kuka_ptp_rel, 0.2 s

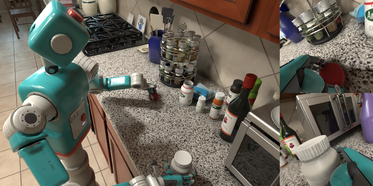R joints 50 30 -73 74 -121 -6 -103, 440 4 62, 16 96 -23, 99 -16 3, 63, tips 10 -19 75, 14 80 75, 2 81 76, -8 81 74, -19 79 60. L joints -21 32 31 115 7 -77 87, 242 410 15, 39 -1 -92, 0 -100 1, 44, tips 11 -2 83, 14 -55 83, 3 -57 83, -8 -52 80, -18 -50 73. Torso joints 443. Camera 434 -414 674, -25 76 -61, 95 31 0

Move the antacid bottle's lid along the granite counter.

R: PTP_REL {A1 0.42, A2 2.94, A3 -0.76, A4 2.44, A5 0.31, A6 -0.34, A7 1.00}
L: PTP_REL {A1 -0.19, A2 1.08, A3 1.15, A4 3.18, A5 2.04, A6 -2.92, A7 -1.24}
L: GRIP(28.2)
L: SET_thumb({thumb_x 0.0, thumb_y -3.2, thumb_z -1.1})
L: SET_index({index_x -0.3, index_y 4.6, index_z -1.5})
L: SET_middle({middle_x 0.0, middle_y 1.3, middle_z 0.0})
L: SET_ring({ring_x -0.2, ring_y 3.0, ring_z 0.0})
